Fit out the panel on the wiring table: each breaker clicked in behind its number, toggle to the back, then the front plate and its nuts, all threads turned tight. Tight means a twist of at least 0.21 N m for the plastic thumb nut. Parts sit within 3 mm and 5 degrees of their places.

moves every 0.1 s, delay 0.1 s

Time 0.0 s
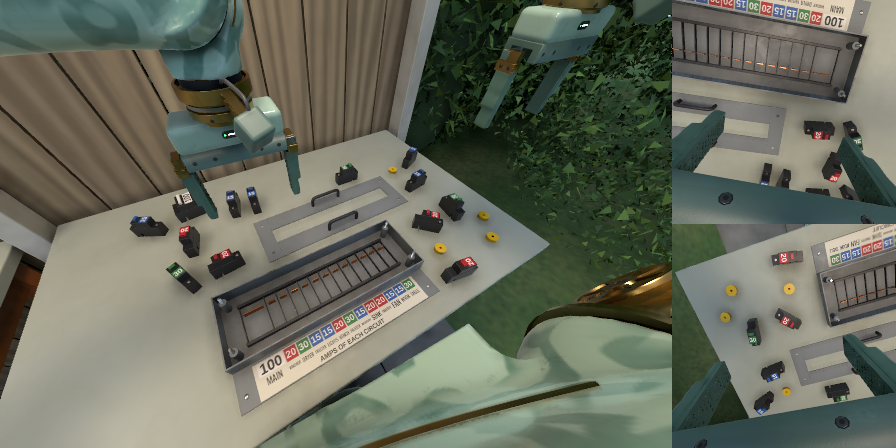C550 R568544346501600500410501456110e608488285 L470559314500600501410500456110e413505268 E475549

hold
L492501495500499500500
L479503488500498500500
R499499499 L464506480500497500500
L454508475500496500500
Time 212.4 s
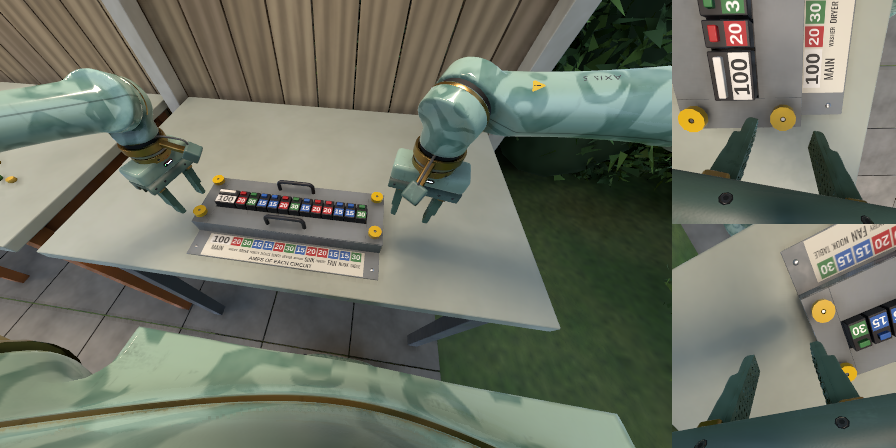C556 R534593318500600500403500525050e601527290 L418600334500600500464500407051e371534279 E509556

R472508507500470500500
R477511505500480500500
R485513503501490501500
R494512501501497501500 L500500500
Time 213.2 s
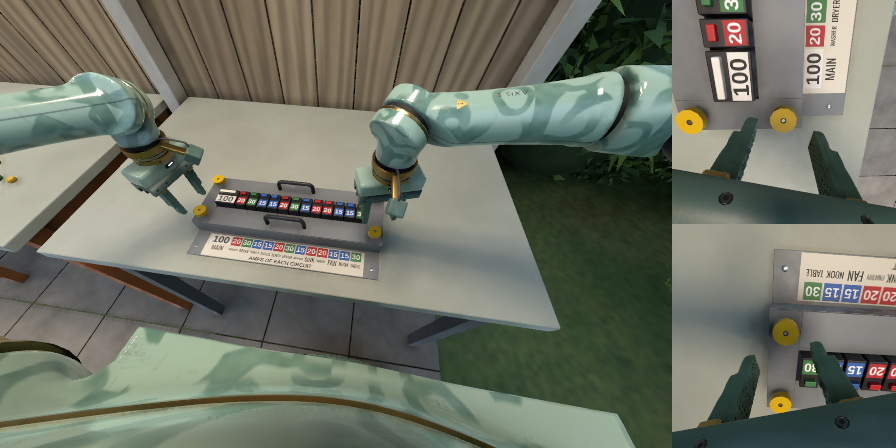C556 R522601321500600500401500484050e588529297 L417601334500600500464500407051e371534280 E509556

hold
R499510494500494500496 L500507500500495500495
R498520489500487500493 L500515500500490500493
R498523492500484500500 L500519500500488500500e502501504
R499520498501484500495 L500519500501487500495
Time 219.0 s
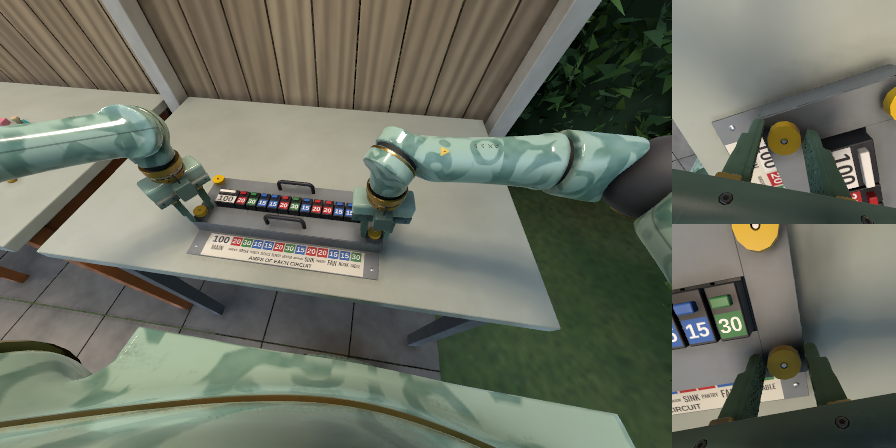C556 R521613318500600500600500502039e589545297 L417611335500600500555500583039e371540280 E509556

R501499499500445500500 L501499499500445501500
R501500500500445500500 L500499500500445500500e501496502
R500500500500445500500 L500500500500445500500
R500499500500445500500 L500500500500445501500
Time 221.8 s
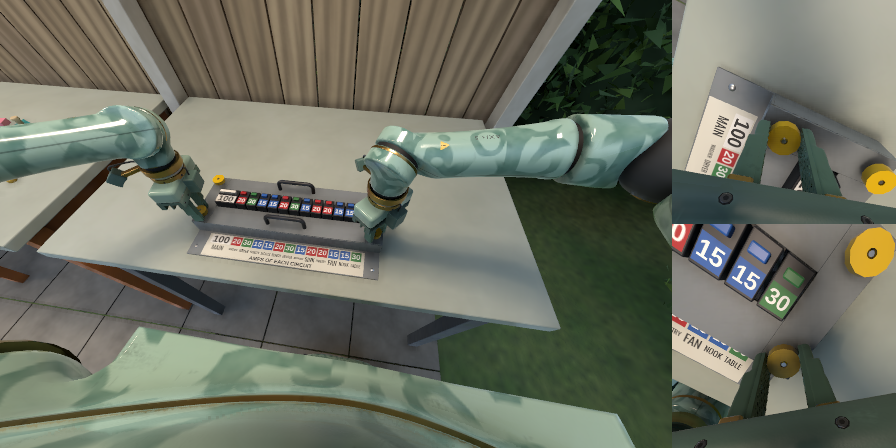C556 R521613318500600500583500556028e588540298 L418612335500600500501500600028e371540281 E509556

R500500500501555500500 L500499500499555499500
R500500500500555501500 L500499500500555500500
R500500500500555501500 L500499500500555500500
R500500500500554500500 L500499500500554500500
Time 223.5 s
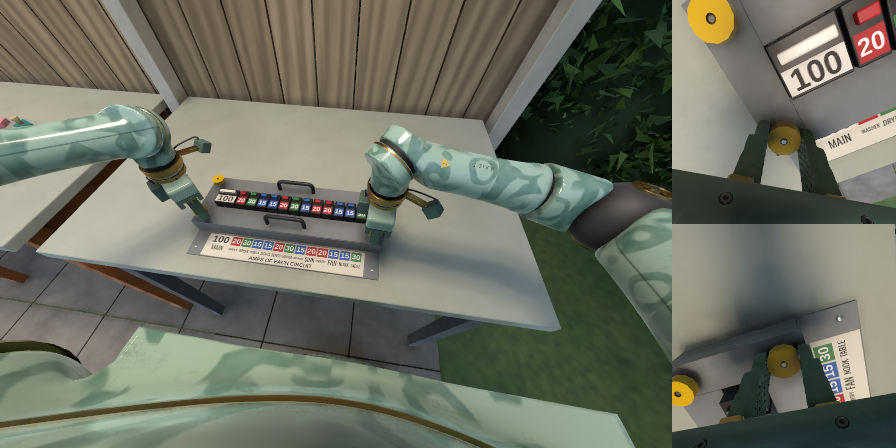C556 R521612319500600500478500402028e589560294 L418612335500600500568500426028e371542280 E509556

hold
R500500500500500500500 L500500500500500500500
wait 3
R500500500500496500510 L500500500500496500511
R500500499500476499500 L500499500500476500500
R501500499500455499500 L499499500500455500500
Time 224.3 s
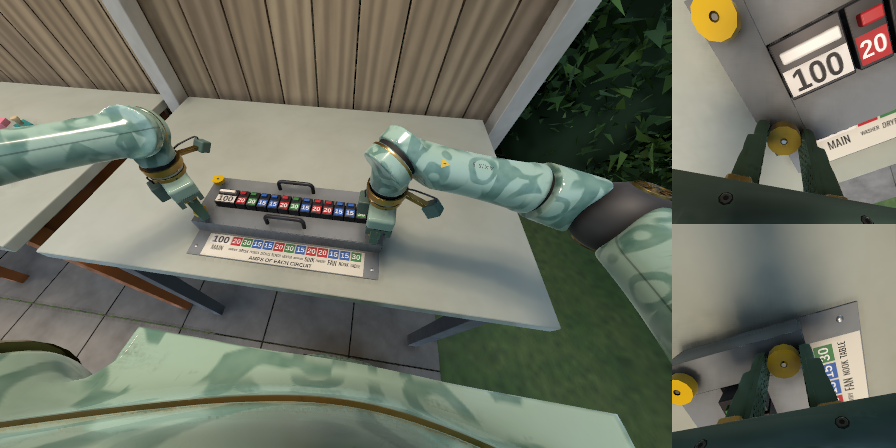C556 R521613319500600500485500401038e589560294 L418612335500600500573500432039e371542280 E509556

R500499499500446500500 L499499499500447500500
R500499499500446500500 L500499499501446501500
R500499500500446500500 L501499499501445501500
R500500500500445500500 L501499500500445500500
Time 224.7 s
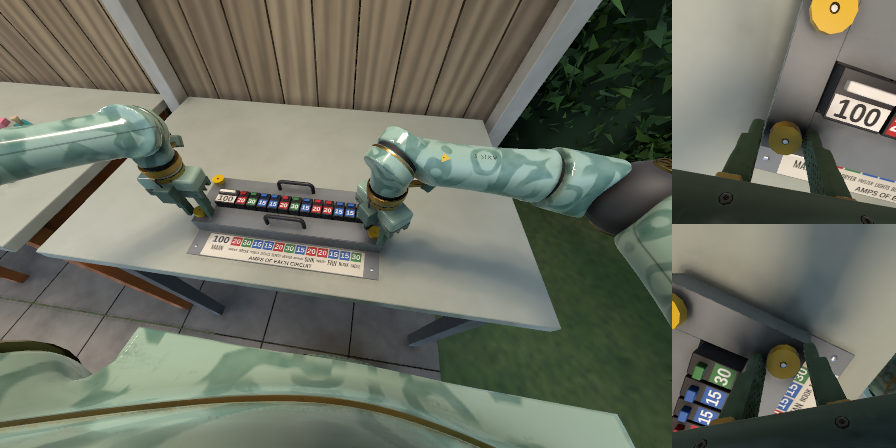C556 R521613318500600500561500421038e590553296 L417611335500600500600500505039e371541280 E509556

R500500500500445500500 L500500500500445500500e501495502
R500499499500445500500 L500500499500445501500
R501499499500446499500 L500499499500445501500
R501499500500446499500 L500500499500445500500
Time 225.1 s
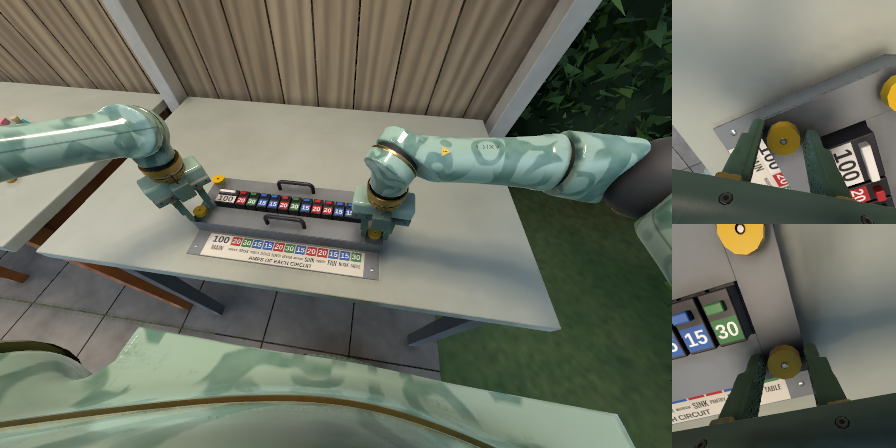C556 R521613318500600500600500493038e589546297 L418611334500600500563500578039e371540280 E509556

R500499500500446500500 L500500500500446500500
R500499500500445500500 L500499500500445501500
R500499500500445500500 L501499499500445501500
R500499500500445500500 L500499499500445501500e501496502
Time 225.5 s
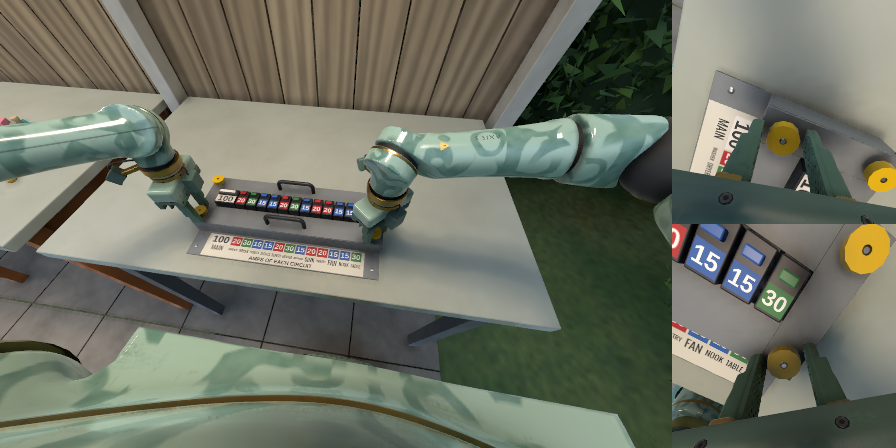C556 R521613318500600500573500569038e588540298 L418611335500600500485500599039e371540280 E509556

R500500499500445500500 L500499500500445500500
R501500499500445500500 L500499500501445500500
R501499500500445500500 L500500499500445501500
R500499500500445499500 L500500499500445501500
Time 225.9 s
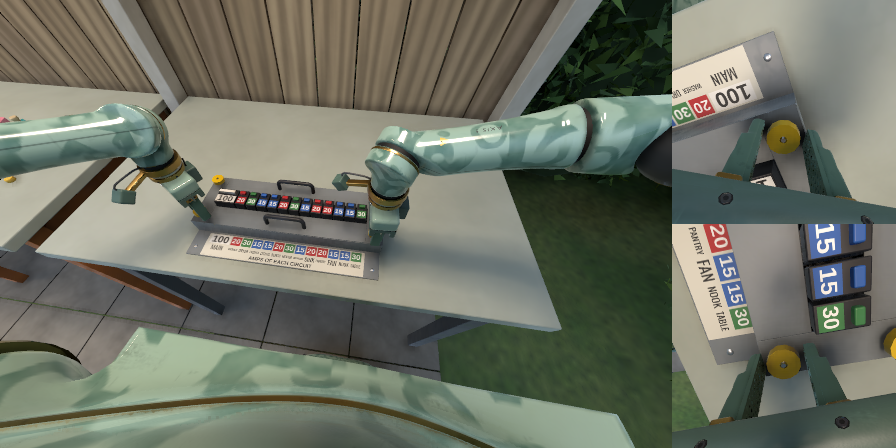C556 R521612318500600500498500600038e587534298 L418611334500600500417500555039e371538280 E509556

R500499500500445499500 L500500500500445501500
R500499500500445500500 L500500500500445500500e500495500
R500500499500445500500 L500499499500445500500
R500499500500445500500 L501499499500445501500
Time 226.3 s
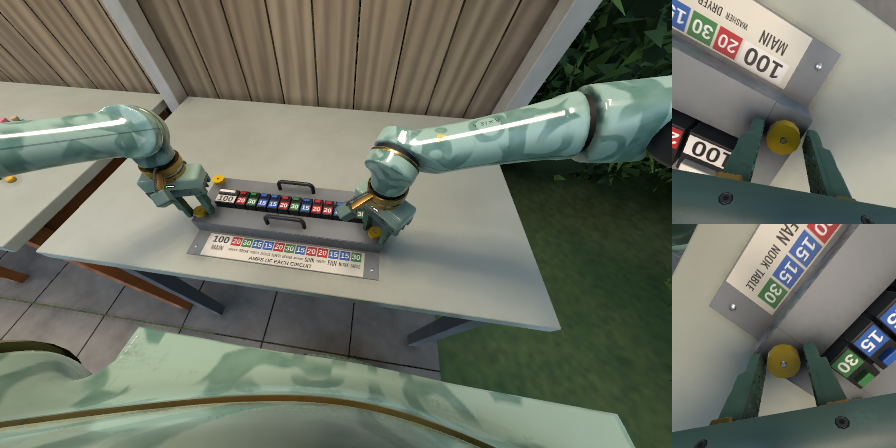C556 R521613318500600500424500565038e585530299 L417612335500600500403500475039e372538281 E509556

R500499500500445500500 L500500499500445501500
R500500500500454499484 L500500500501453500484
R500500499500492499500 L500499500501491500500
R501499499500533500500 L500499499500533500500
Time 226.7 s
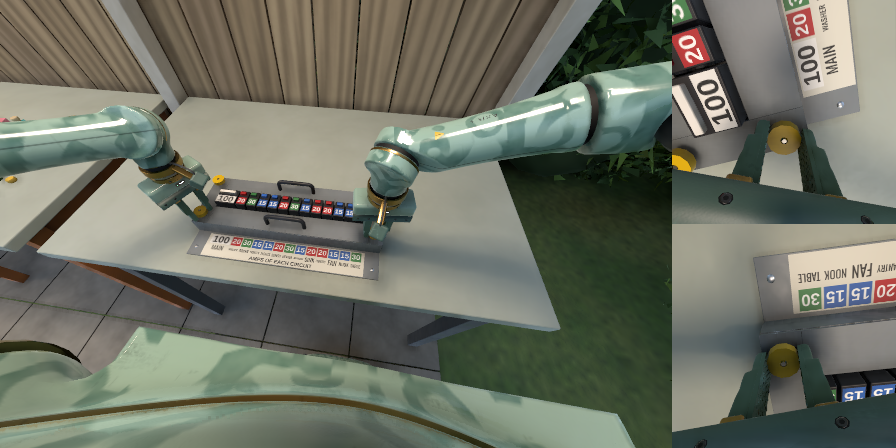C556 R521613318500600500400500501027e583526299 L418612335500600500442500418029e372537281 E509556

R500499499500551501500 L500499499500552499500
R500499499500555501494 L500499499500556499492e500499500
R500499499500555501500 L500499499500555500500
R500499499500555501500 L500499499500554500500
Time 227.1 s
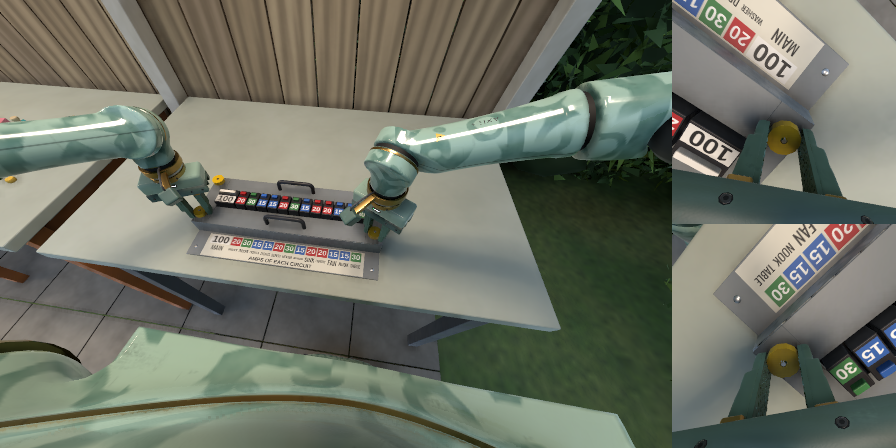C556 R521613318500600500428500569027e584528299 L417612334500600500402500481029e371538281 E509556

R499499499500555501500 L500499499500555499500
R499499499500555501500 L500499499500556499500
R499499499500555501500 L500499499500555499500
R499499500500555501500e505515499 L500499499499555499500
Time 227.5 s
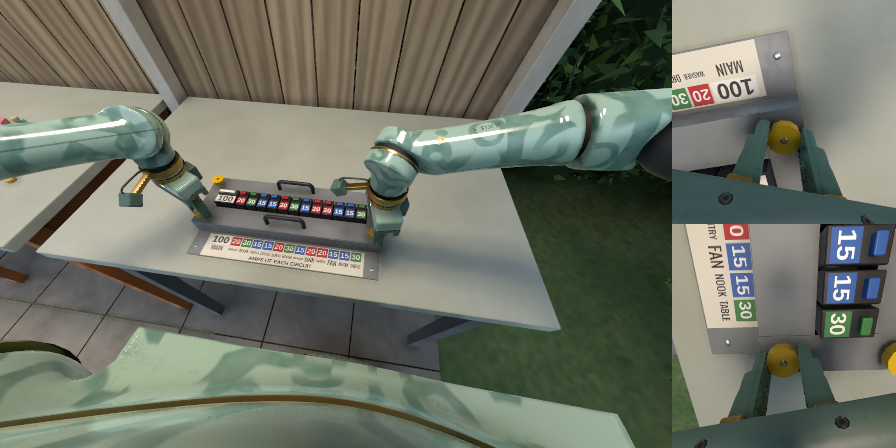C556 R521613318501600500503500600027e586533298 L418612334500600501420500560029e371539281 E509556

R499499500501555501500 L500499500499555499500
R499499500501555501500 L500499500499555499500e499499499
R499499500501555501500 L499499500500555499500
R499499501501555501500 L499499500500555500500
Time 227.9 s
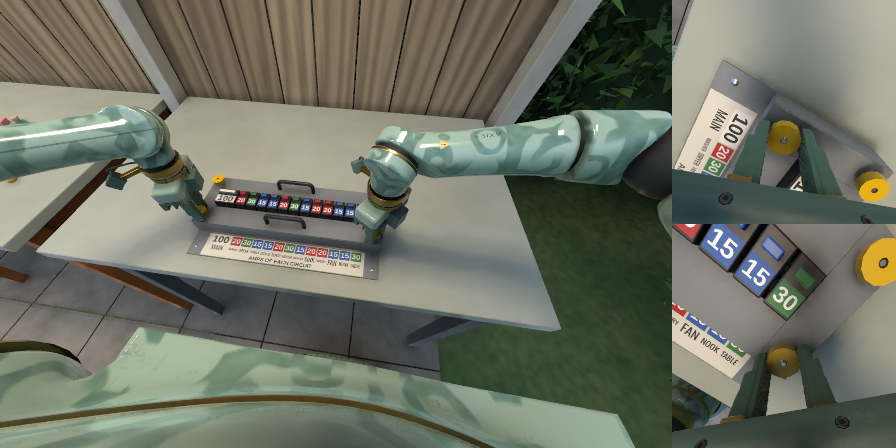C556 R521613318501600500576500565027e588538298 L418612335500600500491500600029e371540281 E509556

R499499501501555501500 L499498500500555500500
R500499501501555501500 L499498500500555500500
R500499501501555501500 L499498500500555500500
R500499501501555501500 L499498500500555500500
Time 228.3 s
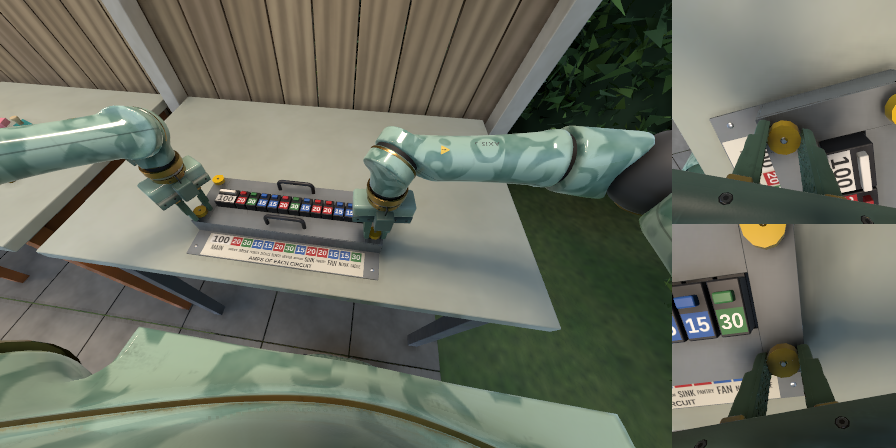C556 R521613318500600500599500486027e589544297 L418612334500600500568500573029e371541280 E509556

R500499501501555501500 L499498500500555500500e500499500
R501499501501556501500 L499498500500556500500
R501499501501555501500 L499498500500555500500
R501499500501554500500 L499498500499554500500
